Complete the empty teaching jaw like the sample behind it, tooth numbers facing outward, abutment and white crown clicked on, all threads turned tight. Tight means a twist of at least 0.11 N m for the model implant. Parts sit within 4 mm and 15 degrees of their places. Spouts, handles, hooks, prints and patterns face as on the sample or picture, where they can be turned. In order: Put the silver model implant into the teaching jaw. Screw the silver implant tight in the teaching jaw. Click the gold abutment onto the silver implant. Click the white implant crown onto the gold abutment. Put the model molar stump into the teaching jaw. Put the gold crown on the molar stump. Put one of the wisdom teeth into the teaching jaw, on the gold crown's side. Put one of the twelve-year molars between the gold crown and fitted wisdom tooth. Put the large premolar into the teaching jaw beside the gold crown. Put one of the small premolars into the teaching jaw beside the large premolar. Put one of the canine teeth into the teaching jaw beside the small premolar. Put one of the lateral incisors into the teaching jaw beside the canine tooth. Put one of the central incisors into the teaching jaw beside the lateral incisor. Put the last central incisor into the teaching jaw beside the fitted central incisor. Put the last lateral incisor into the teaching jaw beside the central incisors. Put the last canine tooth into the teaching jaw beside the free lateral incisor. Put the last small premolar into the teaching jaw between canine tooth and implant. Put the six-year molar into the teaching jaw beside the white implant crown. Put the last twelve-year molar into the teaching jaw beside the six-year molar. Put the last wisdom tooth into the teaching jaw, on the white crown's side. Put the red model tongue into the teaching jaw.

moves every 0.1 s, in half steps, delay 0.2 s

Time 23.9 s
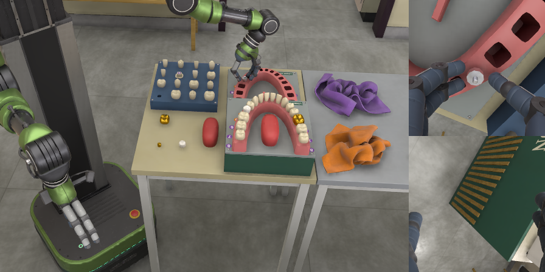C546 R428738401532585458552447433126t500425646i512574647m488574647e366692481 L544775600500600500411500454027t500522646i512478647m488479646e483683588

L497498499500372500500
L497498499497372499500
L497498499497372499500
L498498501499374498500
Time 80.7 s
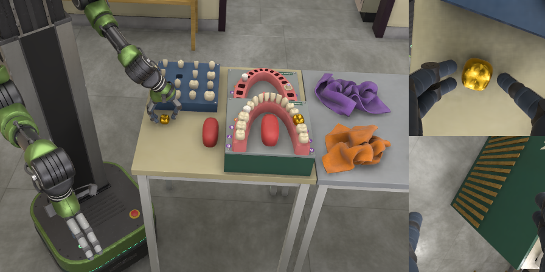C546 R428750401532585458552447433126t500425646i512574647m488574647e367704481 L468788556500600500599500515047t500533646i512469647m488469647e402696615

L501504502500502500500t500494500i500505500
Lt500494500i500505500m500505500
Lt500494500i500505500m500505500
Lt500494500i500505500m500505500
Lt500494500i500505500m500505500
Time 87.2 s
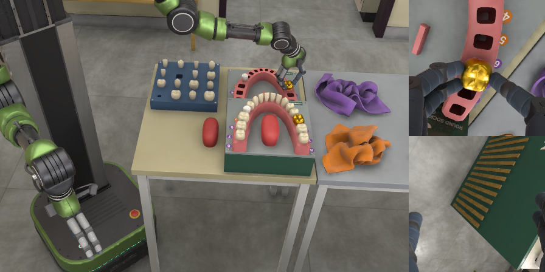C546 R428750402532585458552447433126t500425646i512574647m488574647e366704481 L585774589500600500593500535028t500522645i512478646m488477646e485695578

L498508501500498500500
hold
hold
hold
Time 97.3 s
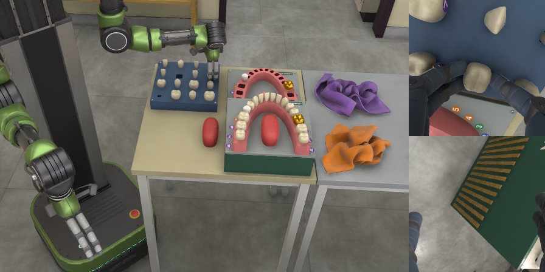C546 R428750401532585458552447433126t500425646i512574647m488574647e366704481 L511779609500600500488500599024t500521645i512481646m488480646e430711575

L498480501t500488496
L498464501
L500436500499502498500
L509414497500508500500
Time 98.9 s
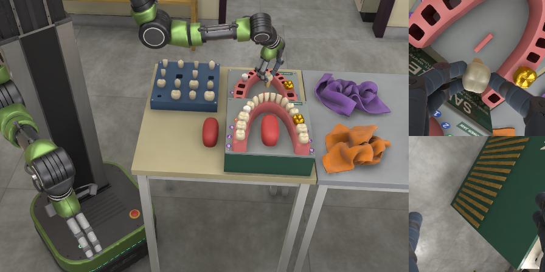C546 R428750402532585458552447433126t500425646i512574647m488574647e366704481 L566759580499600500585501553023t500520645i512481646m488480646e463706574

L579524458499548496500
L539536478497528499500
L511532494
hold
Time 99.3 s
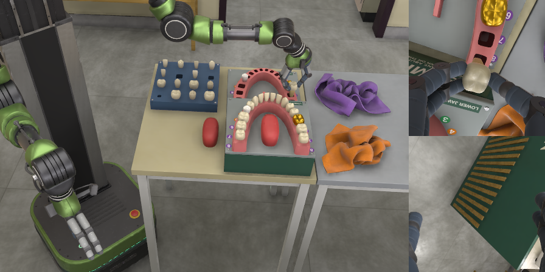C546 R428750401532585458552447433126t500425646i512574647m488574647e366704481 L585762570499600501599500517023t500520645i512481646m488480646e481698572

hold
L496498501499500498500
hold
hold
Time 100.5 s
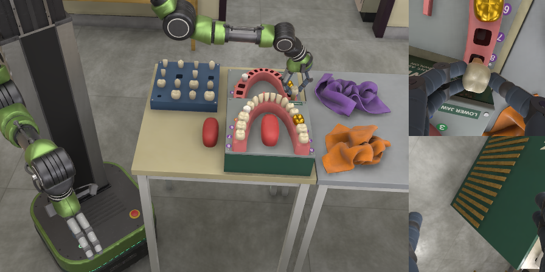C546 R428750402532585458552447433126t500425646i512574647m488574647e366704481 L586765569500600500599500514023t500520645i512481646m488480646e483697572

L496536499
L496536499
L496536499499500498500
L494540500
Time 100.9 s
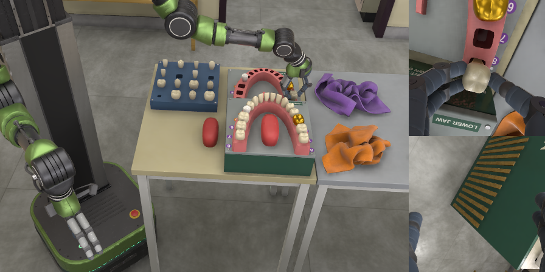C546 R428750402532585458552447433126t500425646i512574647m488574647e366704481 L586771569499600499599501514023t500520645i512481646m488480646e484696572

L494542500
L494534500
hold
hold
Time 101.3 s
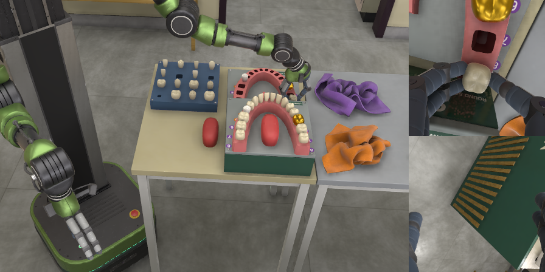C546 R428750401532585458552447433126t500425646i512574647m488574647e366704481 L586776569501600499599500514022t500520645i512481646m488480646e486694572

hold
hold
L494506500t500487495i500510497m500511497
L494496500t500496499i500504499m500504499
L496494499t500501500i500499500m500499500
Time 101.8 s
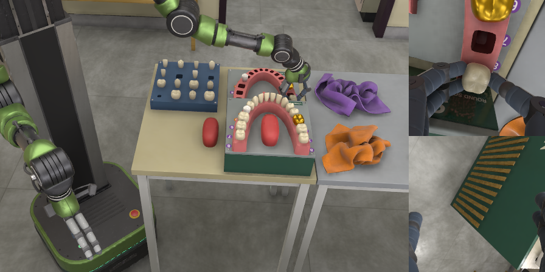C546 R427750401532585458552447433126t500425646i512574647m488574647e366704481 L586776569501600499599499514022t500520644i512481646m488480646e487694572

L496490499500498500500t500502500i500498500m500498500
L490470501502492499500t500503500i500497500m500497500
L480448505503484501500t500504500i500496500m500496500
L446434514505468502500t500506500i500494500m500494500
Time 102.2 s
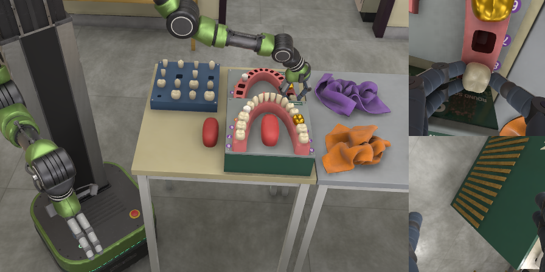C546 R428750401532585458552447433126t500425646i512574647m488574647e366705481 L586776569500600499599500514026t500522645i512479646m488478646e485695572

L409434525508456504500i500494500
L374454534510446503500
L357476538510442505500
L347496542511438507500
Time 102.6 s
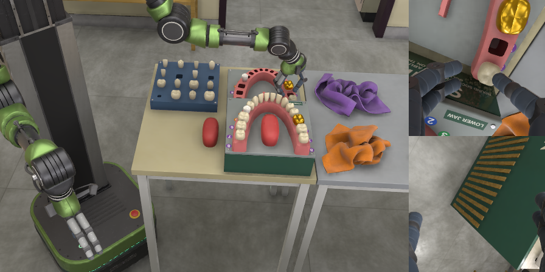C546 R428750401532585458552447433126t500425646i512574647m488574647e366705481 L578766571499600502595500530037t500528645i512474646m488473646e476700572

L345506542511438507500
L345512542510438509500
L346514544510440509500
L346514544508440510500t500501501
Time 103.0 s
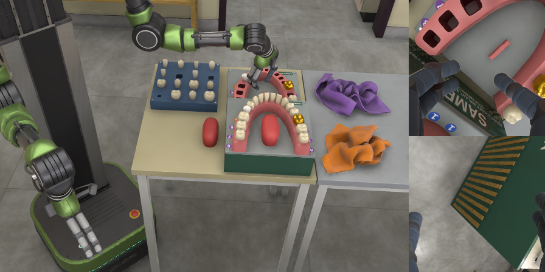C546 R428750402532585458552447433126t500425646i512574647m488574647e366704481 L553764578495600506578500562040t500529645i512472646m488472646e456708573

L344516545506440511500
L346518544506438513500
L348522543505440513500
L359530540505444513500
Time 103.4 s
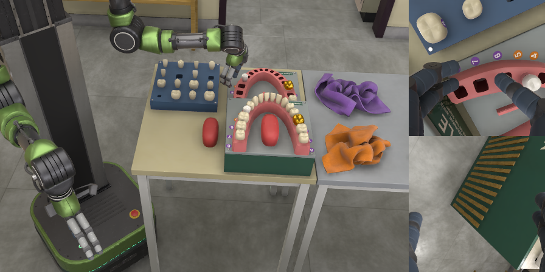C546 R428750401532585458552447433126t500425646i512574647m488574647e366704481 L526766585488599507551500586041t500530645i512472646m488472646e438711575

L377538536502450512500
L415546525503462509500
L452546514502476506500
L481534506501488504500
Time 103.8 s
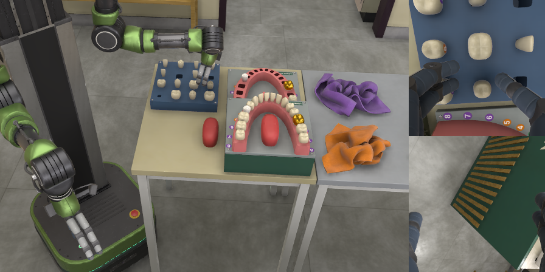C546 R428750401532585458552447433126t500425646i512574647m488574647e366704481 L501771592479598503518500598041t500530646i512472646m488472646e423710576

L494516502
L498504501
hold
hold
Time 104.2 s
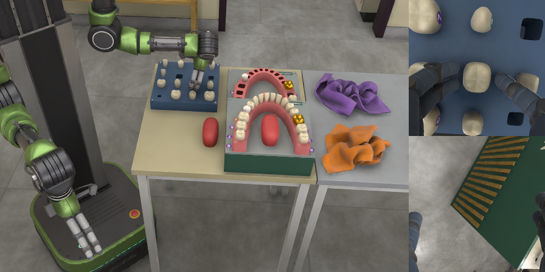C546 R428750401532585458552447433126t500425646i512574647m488574647e366704481 L495777594476597502507500600041t500530646i512472646m488472646e421710575

hold
hold
L501500502
hold
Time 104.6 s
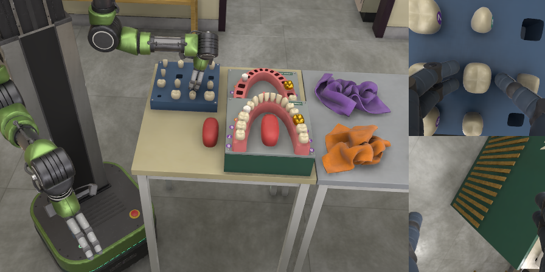C546 R428750401532585458552447433126t500425646i512574647m488574647e366704481 L494777594476597502507500600041t500530646i512472646m488472646e421710575

hold
L498500501
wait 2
L498502501t500494500i500504501m500504501
L499504503
L501504502i500504500m500505500
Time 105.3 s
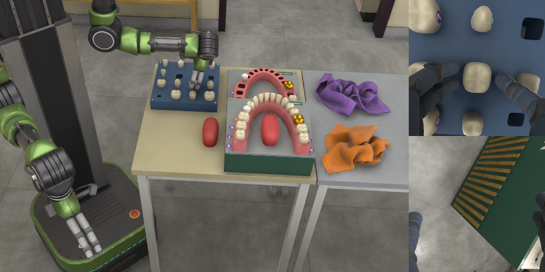C546 R428750401532585458552447433126t500425646i512574647m488574647e366704481 L495778594476597502507500600041t500530646i512472646m488472646e422710575

Lt500494500i500506500m500506500
Lt500494500i500506500m500506500
L498500501t500499500m500501500
Lt500496499i500503499m500504499
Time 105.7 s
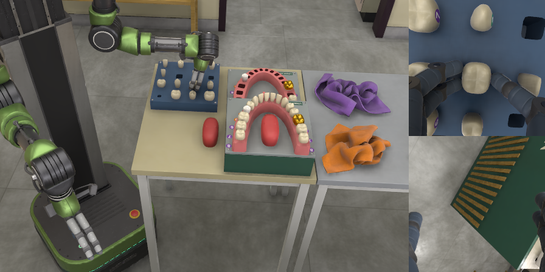C546 R428750401532585458552447433126t500425646i512574647m488574647e366704481 L495778594476597502507500600031t500524646i512476647m488476647e422710575

Lt500488496i500507497m500509497
Lt500481492i500512495m500514495
Lt500480492i500514495m500515495
L498496501m500516494
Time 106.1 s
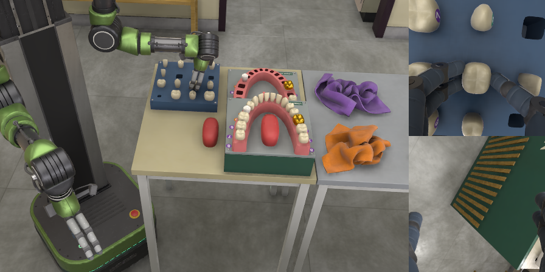C546 R428750401532585458552447433126t500425646i512574647m488574647e366704481 L495778594476597502507500600027t500522646i512479647m488478647e422710575

L498492501
L498480501
L498466501
L498440501
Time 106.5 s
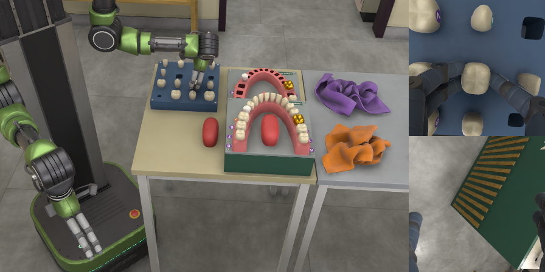C546 R428750401532585458552447433126t500425646i512574647m488574647e366704481 L495778594476597502507500600026t500521645i512479646m488478647e422710575

L504418501500502500500
L537412496500520500500
L576422487500540500500
L614448480500556500500
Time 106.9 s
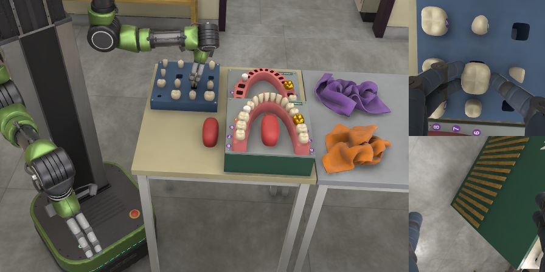C546 R428750401532585458552447433126t500425646i512574647m488574647e366704481 L495767594476597502508500600026t500521645i512479646m488478647e421710575

L638474476500564500500
L650492474500568500500
L652500474500568500500
L652502474499568498500
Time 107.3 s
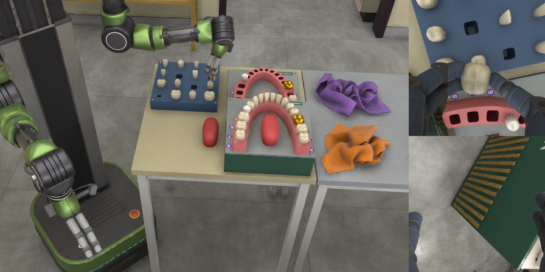C546 R428750401532585458552447433126t500425646i512574647m488574647e366704481 L516758591478597510541500591026t500521645i512479646m488478647e433711575

L649504472499570498500
L649504472499570498500
L649504472499570498500
L652506474497568497500
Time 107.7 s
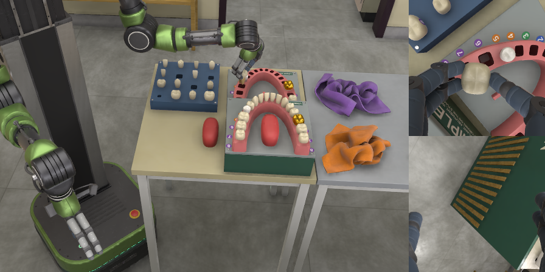C546 R428750401532585458552447433126t500425646i512574647m488574647e366704481 L543759586483597519575500566026t500521645i512479646m488478647e451709573

L650506474497568497500
L638508478497564497500
L620510480499556496500
L584518486499540496500
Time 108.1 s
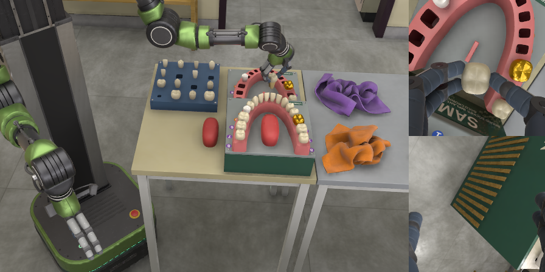C546 R428750401532585458552447433126t500425646i512574647m488574647e366704481 L571760581492597523596501529026t500521645i512479646m488478647e470703572

L548524492499524496500
L518520496499512498500
L504510499
hold
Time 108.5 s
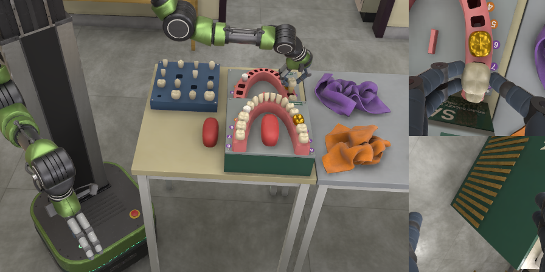C546 R428750402532585458552447433126t500425646i512574647m488574647e366704481 L585764579498597524600500507026t500521645i512479646m488478647e483696571

hold
hold
L498512501
L499526503
L498534501
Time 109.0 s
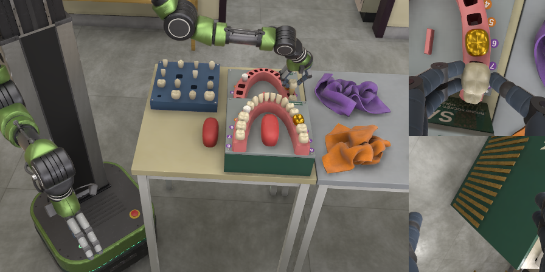C546 R428750402532585458552447433126t500425646i512574647m488574647e366704481 L586765578499597524600500505026t500521645i512479646m488478647e484696571

L498536501
L498536501
L498536501499500498500
L496538499
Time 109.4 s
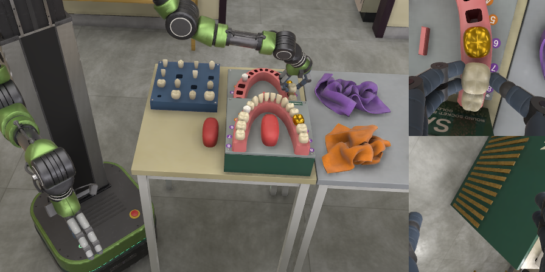C546 R428750402532585458552447433126t500425646i512574647m488574647e366704481 L586771578498597524600500505026t500521645i512479646m488478647e486695571

L496540499t500483494i500515495m500517495
L496532501
hold
hold
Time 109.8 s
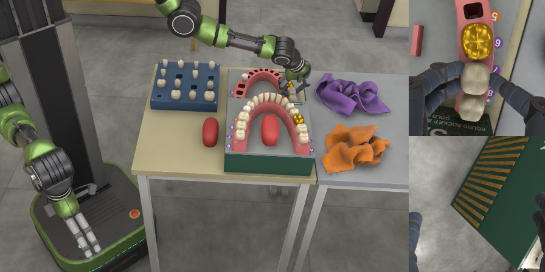C546 R427750401532585458552447433126t500425646i512574647m488574647e366704481 L586776579499597524600499505026t500521645i512478646m488477646e488693571

hold
hold
L496508501t500491497i500507498m500508498
L496500501t500501500i500501500m500501500
L496496501t500501500i500499500m500499500
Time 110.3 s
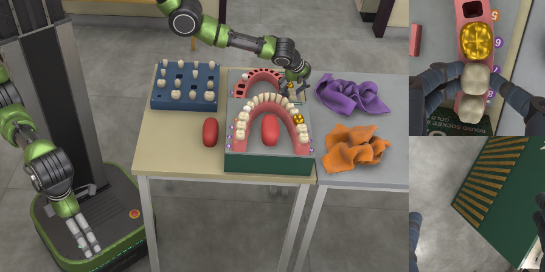C546 R427750401532585458552447433126t500425646i512574647m488574647e366704481 L586776579499597524600500505026t500521645i512478646m488477646e489692571

L494492500500498500500t500502500i500498500m500497500
L490472501500492500500t500503500i500497500m500497500
L479450501499482498500
L448432501501466497500m500499500
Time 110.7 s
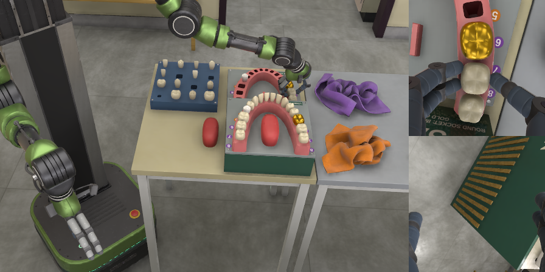C546 R428750401532585458552447433126t500425646i512574647m488574647e366704481 L586775578498597524600500506031t500523645i512476646m488475646e487694571

L407430500501452497500t500503500
L374446501501444497500i500499500
L353468502501438497500
L342488501502436499500
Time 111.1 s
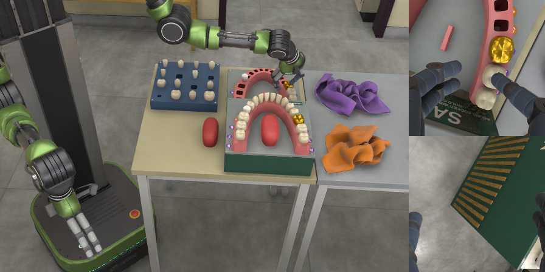C546 R428750402532585458552447433126t500425646i512574647m488574647e366705481 L579766578496597524597499523035t500526645i512474646m488473646e478699571

L340500502502436499500
L340506502502436499500
L340508502502436499500
L340508502503436501500
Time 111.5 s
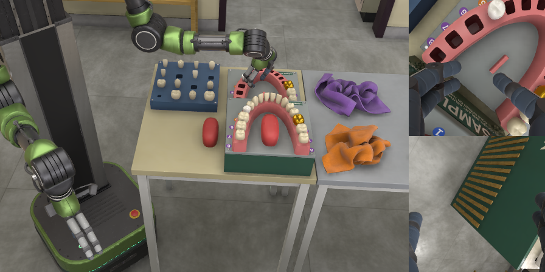C546 R428750401532585458552447433126t500425646i512574647m488574647e366704481 L552762578489597521582497557037t500527645i512474646m488473646e458707571

L340510502503436501500
L340514502503436501500
L344522502503436501500
L357538502503440501500
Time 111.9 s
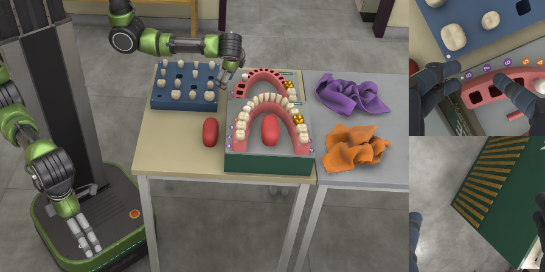C546 R428750401532585458552447433126t500425646i512574647m488574647e366704481 L521764578482597515550495586037t500528645i512474646m488473646e440711574

L380554503503446501500
L420560502503460501500
L458556502501474502500
L484536501501486502500
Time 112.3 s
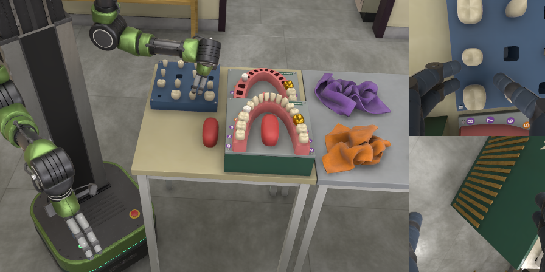C546 R428750401532585458552447433126t500425646i512574647m488574647e366704481 L497771578478597510517494598037t500528645i512474646m488473646e424710578

L494518502
hold
hold
hold
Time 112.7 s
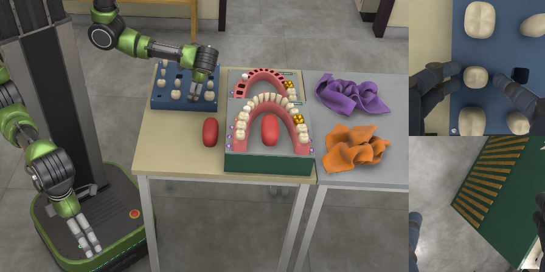C546 R428750401532585458552447433126t500425646i512574647m488574647e366704481 L494777578477597508508493599037t500528645i512474646m488473646e423710578

L499500503t500496500i500504500m500504500
L501502502
Lm500504500
Lt500496500i500504500m500504500
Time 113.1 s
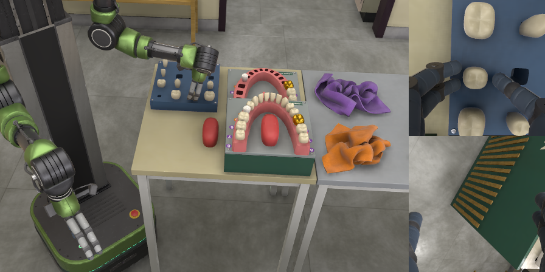C546 R428750401532585458552447433126t500425646i512574647m488574647e366704481 L493777579477597508508493599034t500526645i512475646m488475646e423710578

Lt500496500i500504500m500504500
Lm500504500
Lt500496500i500504500m500504500
Lt500499500i500504500m500504500
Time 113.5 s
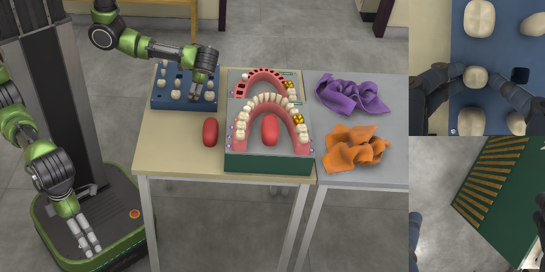C546 R428750401532585458552447433126t500425646i512574647m488574647e366704481 L494778579477597508508493599025t500521645i512480646m488480646e423710578

Lt500501500i500499500m500504500
Lt500495498i500503499m500503499
L499498503t500487495i500508497m500507497
L499494503m500507497
L499482503m500508497
